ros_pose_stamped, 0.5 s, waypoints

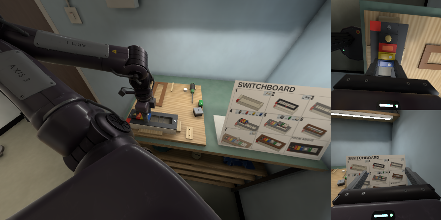R 496 -158 1146, 87 49 -7, 50 -86 11, 110. L 258 389 943, 0 0 -100, 76 65 0, 43. Base. Head 50 47. Camera 104 62 1365, 43 53 -73, 77 -64 0
right_pose: {position: {x: 0.4956, y: -0.1577, z: 1.1463}, orientation: {x: -0.697, y: -0.225, z: -0.667, w: 0.138}}
right_gripper: {position: 0.1100}
left_pose: {position: {x: 0.2584, y: 0.3887, z: 0.9434}, orientation: {x: 0.417, y: 0.909, z: 0.000, w: 0.001}}
left_gripper: {position: 0.0433}
base: {forward: 0.0000, left: 0.0000, turn_left: 0.000}
head: {pan: 0.881, tilt: 0.820}

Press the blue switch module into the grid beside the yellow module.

right_pose: {position: {x: 0.4957, y: -0.1576, z: 1.1460}, orientation: {x: -0.696, y: -0.225, z: -0.667, w: 0.138}}
left_pose: {position: {x: 0.2588, y: 0.3887, z: 0.9404}, orientation: {x: 0.417, y: 0.909, z: 0.000, w: 0.001}}
left_gripper: {position: 0.0553}
base: {forward: -0.0001, left: 0.0000, turn_left: 0.000}
